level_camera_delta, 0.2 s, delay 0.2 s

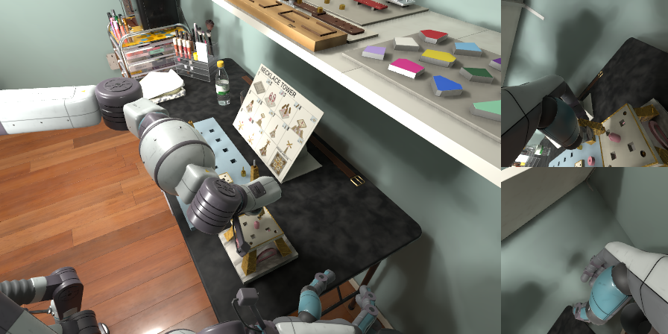R 165 543 235, 51 31 81, 85 0 -53, 45, tips 21 26 153, 30 91 154, 6 91 154. L 12 622 498, -8 89 45, -81 20 -54, 1, tips 23 -42 153, 24 -72 155, 9 -56 78. Base. Camera 1540, -1 70 72, 100 2 0

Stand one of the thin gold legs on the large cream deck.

R500500500500500500499t500500500i500500500m500500500 L500504500499501500499t503483495i503518494m500501501 B500500500
